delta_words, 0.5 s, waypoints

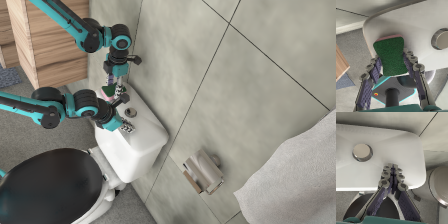R 61 838 600, 58 76 30, 46 0 -89, 0. L -21 835 773, 0 100 0, 59 0 -81, 48. Camera 1150, 18 75 63, 97 -24 0

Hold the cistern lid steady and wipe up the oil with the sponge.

R down 4 tipaway 0 L right 17 down 2 near 30 tipaway 0 close 1
